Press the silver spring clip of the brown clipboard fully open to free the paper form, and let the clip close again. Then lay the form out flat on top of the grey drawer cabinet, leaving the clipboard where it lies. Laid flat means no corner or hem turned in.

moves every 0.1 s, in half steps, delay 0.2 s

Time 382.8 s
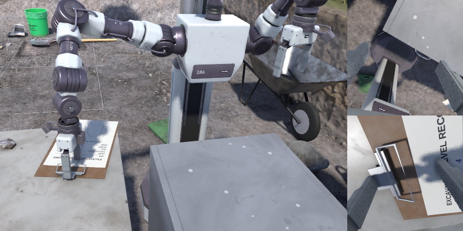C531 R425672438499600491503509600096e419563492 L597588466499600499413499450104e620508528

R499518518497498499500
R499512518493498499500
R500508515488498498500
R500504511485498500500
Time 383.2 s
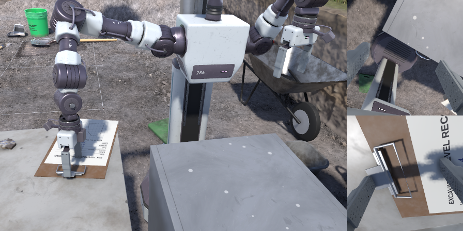C531 R425671439499599485503515599102e417563497 L597588465499600500413499450104e620508528

R499500509486500502500
R500500506487498501500
R503500507491494499500
R507502506496488500500
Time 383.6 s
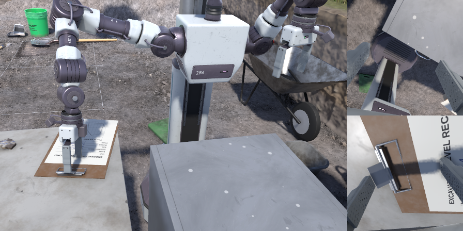C531 R425669440499597474502526597103e414562506 L596588465500600500413500450104e620508528

R509504505498484501500
R510506504500484500500
R510504504500484500500
R510504504500482500500
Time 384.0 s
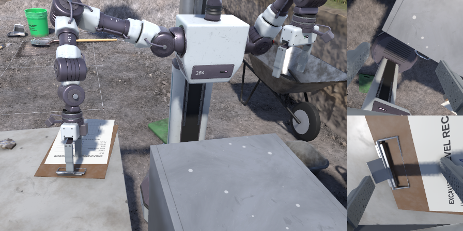C531 R426668440502596472494528596103e413560508 L596588465500600500413500450104e620508529

R510504502497482499500
R508504503497484499500
hold
hold
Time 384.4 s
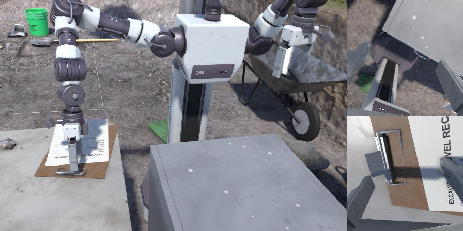C531 R428668441505596472483528595103e413560508 L596588465500600500413500450104e620508529

hold
R494490533496498500490
R485476567493498499478
R473474594496494500500
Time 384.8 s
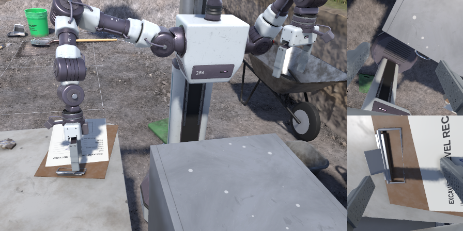C531 R428668441506596473481528594103e413560508 L596588465500600500413500450104e620508529

R466480604502490499473
R459490609505486502500
R457496609507484501482
R459498613505484502500
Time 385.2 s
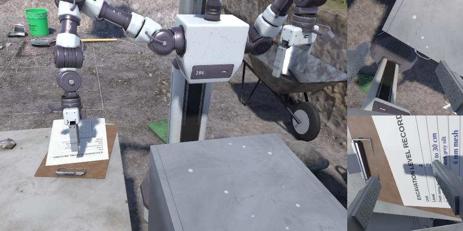C531 R422664459508596472476529593075e415549519 L596588466500600500413500450104e620508529

R464498615504488500496
R474500618500492500500
R482502616497494499496
R491504612495496498500
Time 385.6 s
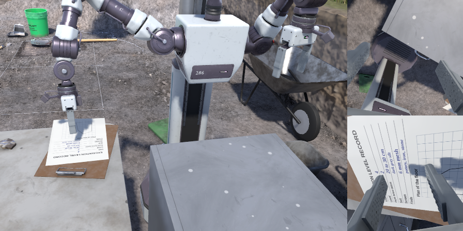C531 R414664482509597475467526591058e418541531 L596588465500600500413500450104e620508529

R497508610492496497497
R501512604490498496500
R499514596487498495500
R501518575482498493500
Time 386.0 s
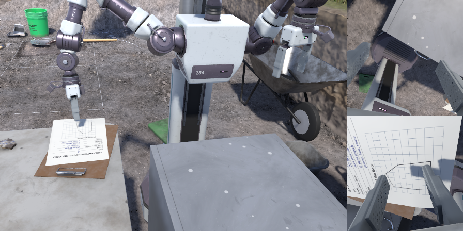C531 R412665504512595471464531588051e421539544 L596588465500600500413500450104e620508529

R503522549476500490500
R503524523476502489500
R503524507476502489500
R503522497476504490500
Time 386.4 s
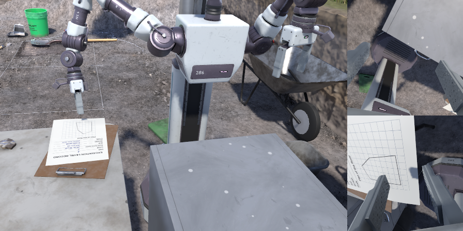C531 R412669517517589458466545582051e421544559 L596588465500600500413500450104e620508528

R503520497479504491500
R501518497480504493500
R499516498482504494500
R499508498490502496500
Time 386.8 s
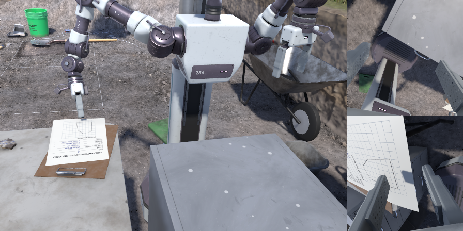C531 R412674517522580444472560575051e419555569 L596588465500600500413500450104e620508528

R502502499
hold
hold
R501498502
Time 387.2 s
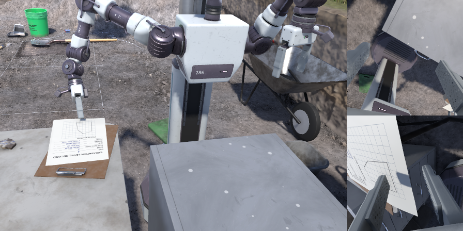C531 R412676516523575439474566571051e419562573 L596588465500600500413500450104e620508528

hold
hold
hold
R500500500
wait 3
R504498490497500499500
R507500480496498500492
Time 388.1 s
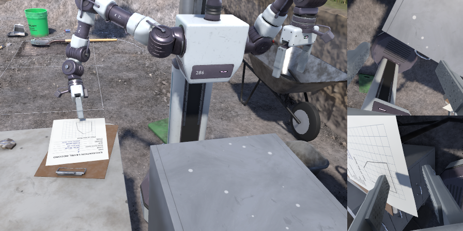C531 R412676516523576439474565571051e419562573 L596588465500600500413500450104e620508528

R506500474496498500500
R503500477496498500500
R503498486
R503498497497500499500
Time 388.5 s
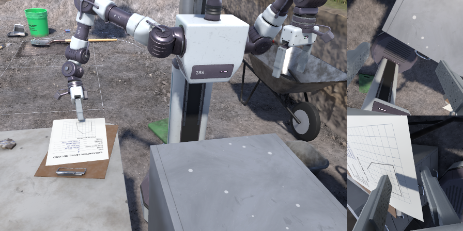C531 R413676512524574437474567569043e418563572 L596588465500600500413500450104e620508528

hold
R501498502500500500460
R501498502500500500460
R501498502500500500460
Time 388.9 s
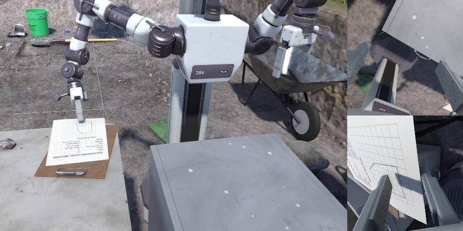C531 R413676511525573436474568568043e417564572 L596588465500600500413500450104e620508528

R501498502500500500463
hold
hold
hold
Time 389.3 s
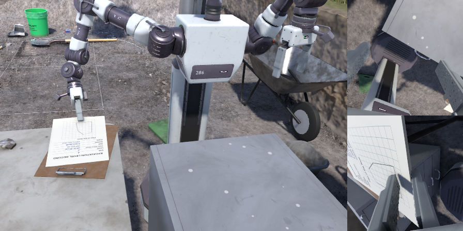C531 R413676511525573437474568568015e417564572 L596588465500600500413500450104e620508528

hold
hold
hold
hold
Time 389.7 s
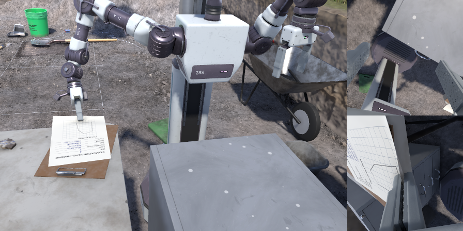C531 R413676511525573437474568568002e417564572 L596588465500600500413500450104e620508528

hold
R501474487493494499500
R501446471487486495500
R504422459481480491500
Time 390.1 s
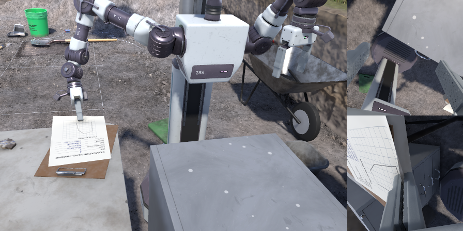C531 R413676510525573437474568568002e417564572 L596588465500600500413500450104e620508528

R512410451478476490500
R516400445476474489500
R519396442474474485500
R523392440473474483500
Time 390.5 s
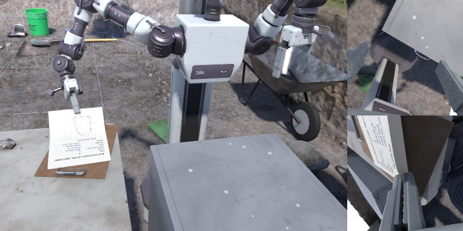C531 R414660502539563432469578555002e418560571 L596588465500600500413500450104e620508528

R526390439474474480500
R536390441474474480500
R544388445474474479500
R552388450475476478500
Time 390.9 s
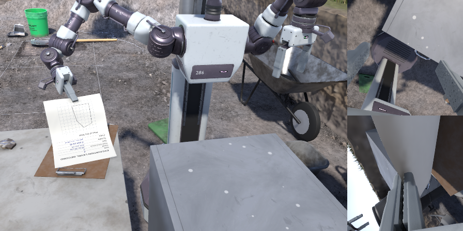C531 R419639489557546432471589535002e419558570 L596588465500600500413500450104e620508528

R558390452477478477500
R565394453479478476500
R569402453482478477500
R577410450484478478500
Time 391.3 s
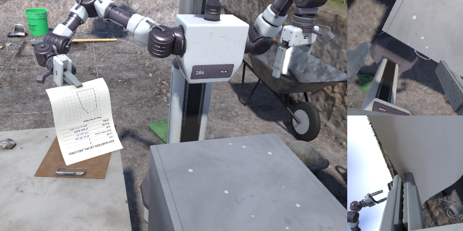C531 R429617479574526437481597517002e418563572 L596588465500600500413500450104e620508528

R580420447486476482500
R585432444490476487500
R591444442493474490500
R595454442497476493500
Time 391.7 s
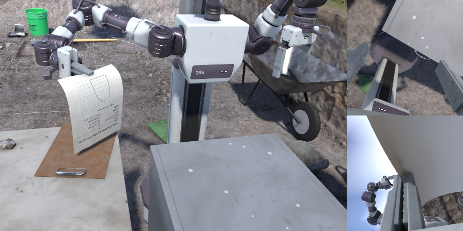C531 R445600468586509449492600505002e414571568 L596588465500600500413500450104e620508528

R598460445497478493500
R602464448498478494500
R603468450496478495500
R604472449497480497500
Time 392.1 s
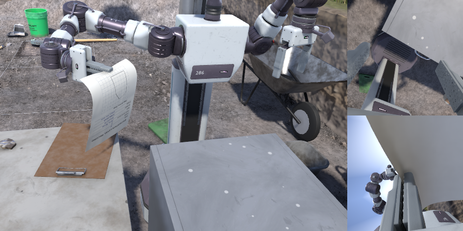C531 R464591456593504465497600502002e408574553 L596588465500600500413500450104e620508528

R605476451498482496500
R608480452499484498500
R610484451499486498500
R609490454499488498500
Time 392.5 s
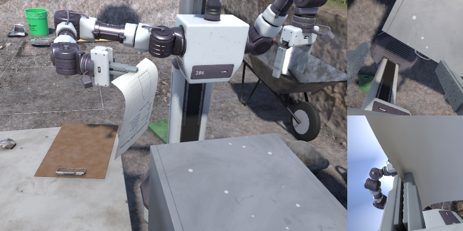C531 R485585446598501479499600500002e405578533 L596588465500600500413500450104e620508529

R609496456499488498500
R612500457500490500500
R615500458500492500500
R616502462500494500500
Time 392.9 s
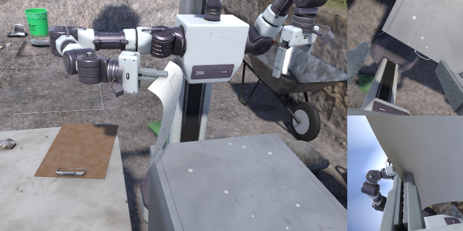C531 R507584437599499489501600500002e408586511 L596588465500600500413500450104e620508529

R614502467498494501500
R617504468499494503500e565524397
R617504468501494502500e573518400
R618504470500496500500e578516406
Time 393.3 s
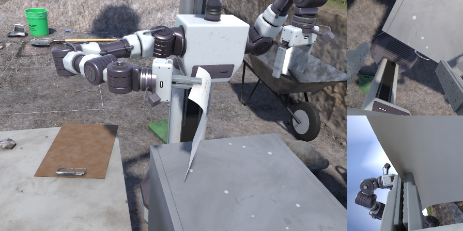C531 R530584429600499495501600500002e417594488 L596588465500600500413500450104e620508529

R618506472500496500500e583512413
R616508472
R615506473498498501500
R609508476
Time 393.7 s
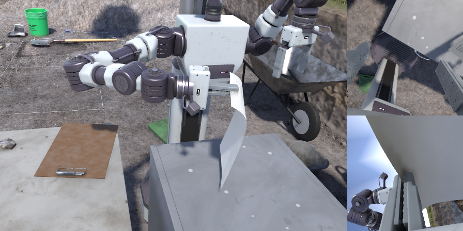C531 R554584423600499500501600501002e433597469 L596588465500600500413500450104e620508529

R600510479
R587512485501502502500
R573510487
R544506492
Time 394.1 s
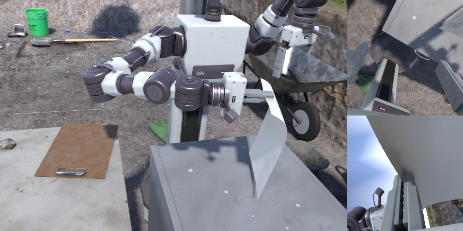C531 R575586418600500501500600500002e450599456 L596588465500600500413500450104e620508529

hold
R501500502
hold
hold
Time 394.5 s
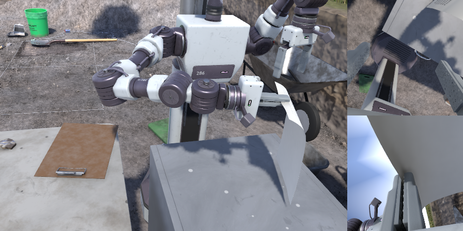C531 R583587417600500500500600500002e459599452 L596588465500600500413500450104e620508529

hold
hold
hold
R501500502
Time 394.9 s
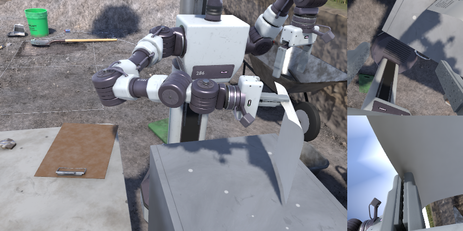C531 R583587417600500500500600500002e459599452 L596588465500600500413500450104e620508529

hold
hold
hold
hold
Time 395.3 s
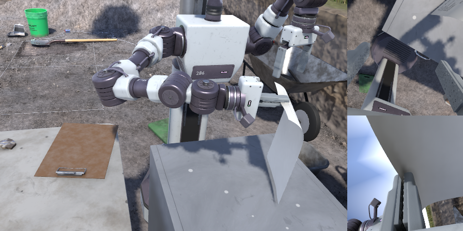C531 R583587417600500500500600500002e459599452 L596588465500600500413500450104e620508529

hold
R494500502
R471514504499500503500
R442530503499500507500
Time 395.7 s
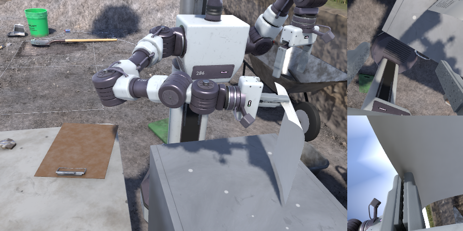C531 R583587417600500500500600500002e459599452 L596588465500600500413500450104e620508529

R415540504499498513500
R399544503499498518500
R398556504499500524500e432470540
R406572503500500530500e446472536
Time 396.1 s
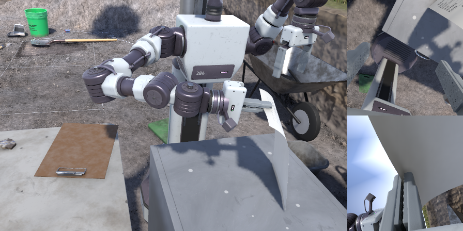C531 R570594417600507500493600500002e451600456 L596588465500600500413500450104e620508529

R419590504501500534500e462478527
R432604503500498537500e478484516
R441614503501498539500e489484505
R444618502499500539500e495488504
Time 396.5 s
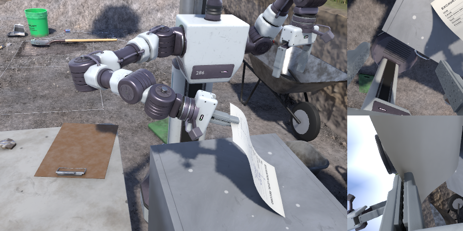C531 R552609417596527500473596500002e438595464 L596588465500600500413500450104e620507529

R449616502499500539500
R453614502499500538500
R460610502500500535500
R464604502500500530500
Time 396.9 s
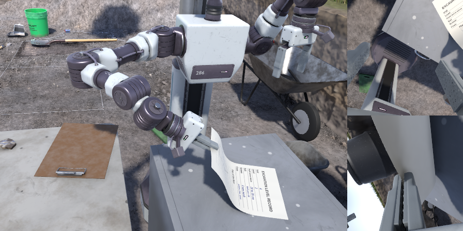C531 R540633417586551500449586500002e436593465 L596588465500600500413500450104e620507529

R476590504500500522500
R486570504501500513500
R494540502500500506500
R499514503
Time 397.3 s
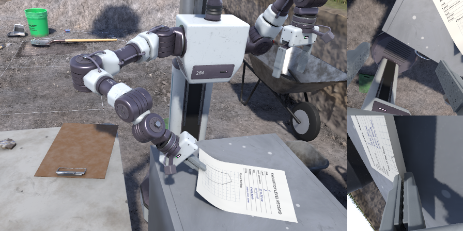C531 R534654417576565501435576500002e438595464 L596588465500600500413500450104e620507529

hold
hold
hold
hold
hold
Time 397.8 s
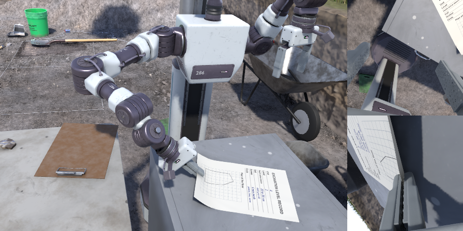C531 R533657417575567501433575500002e439596463 L596588465500600500413500450104e620507529

R503496501
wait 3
R502498504498500501512
hold
hold
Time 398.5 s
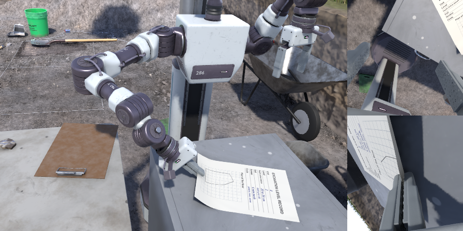C531 R533657417575567501433575500002e439596463 L596588465500600500413500450104e620507529

R501498502
R492496501500500500504
R477494501
R460480502500500500516
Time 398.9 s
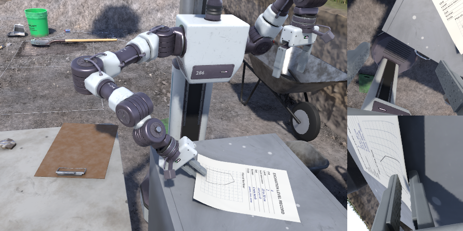C531 R533657417574567500433574500014e439596464 L596588465500600500413500450104e620507529

R447462503
R443438504500500500530
R447418503
R457408501500500500523e481452517
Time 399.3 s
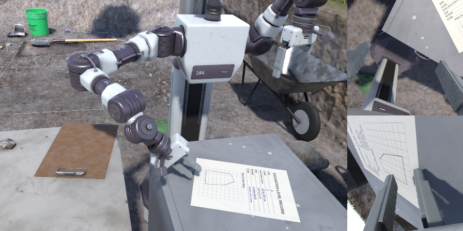C531 R526653417575567500433575500030e435594467 L596588465500600500413500450104e620507529

R468414502
R480438504
R492468501
hold
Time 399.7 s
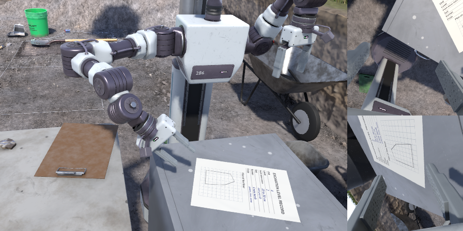C531 R517637417575566500434575500062e430586471 L596588465500600500413500450104e620508529

hold
R502498504
hold
hold
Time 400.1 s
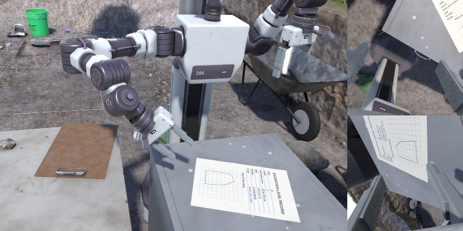C531 R515633417575566500434575500062e430584472 L596588465500600500413500450104e620508529

hold
hold
hold
hold
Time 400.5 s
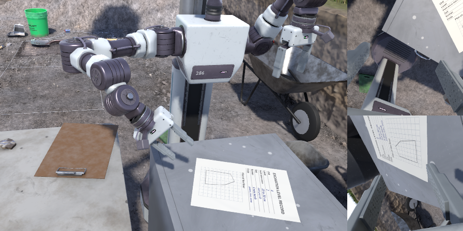C531 R515633417575566500434575500062e429584472 L596588465500600500413500450104e620508529

hold
hold
hold
hold
